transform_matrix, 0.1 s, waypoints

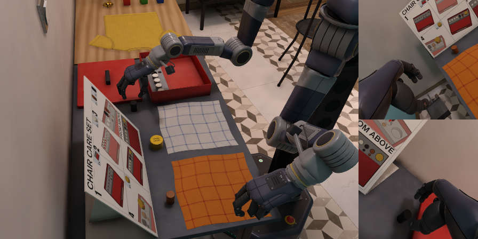R 590 -115 858, 22 2 -98, 97 11 22, 45, tips 14 16 124, 24 77 125, 6 76 125, -10 41 66, -21 39 59. L 356 474 951, 11 0 -99, -99 0 -11, 46, tips 15 -16 125, 24 -77 126, 7 -77 125, -10 -40 66, -21 -39 60. Base. Camera 631 851 1633, -16 -71 -69, -98 20 3
right matrix: -0.112 0.969 0.218 0.590 0.994 0.110 0.020 -0.115 -0.004 0.219 -0.976 0.858; gripper: 0.045; thumb: 0.014 0.016 0.124; index: 0.024 0.077 0.125; middle: 0.006 0.076 0.125; ring: -0.010 0.041 0.066; little: -0.021 0.039 0.059
left matrix: 0.002 -0.994 0.106 0.356 -1.000 -0.002 0.001 0.474 -0.001 -0.106 -0.994 0.951; gripper: 0.046; thumb: 0.015 -0.016 0.125; index: 0.024 -0.077 0.126; middle: 0.007 -0.077 0.125; ring: -0.010 -0.040 0.066; little: -0.021 -0.039 0.060
base: 0.000 0.000 0.000

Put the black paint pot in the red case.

right matrix: -0.111 0.968 0.224 0.590 0.994 0.108 0.023 -0.114 -0.002 0.225 -0.974 0.847; thumb: 0.015 0.016 0.124; index: 0.024 0.076 0.125; little: -0.021 0.040 0.059
left matrix: 0.004 -0.994 0.108 0.356 -1.000 -0.005 -0.004 0.474 0.004 -0.108 -0.994 0.951; thumb: 0.014 -0.015 0.125
